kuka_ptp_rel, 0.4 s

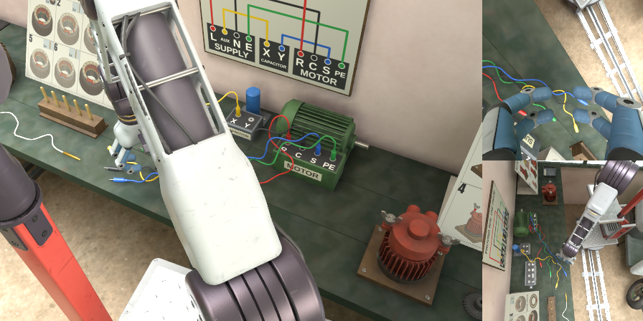R joints -48 49 104 0 26 -93, 561 411 120, 0 0 -100, -78 63 0, 27, tips 18 -22 130, 18 22 130, -18 22 131, -18 -21 131. Torso joints 545. Base. Camera -11 -83 965, 59 26 -76, 37 -93 -2

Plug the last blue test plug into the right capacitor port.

PTP_REL {A1 -3.26, A2 6.54, A3 -9.14, A4 0.07, A5 2.56, A6 -21.07}
GRIP(27.4)
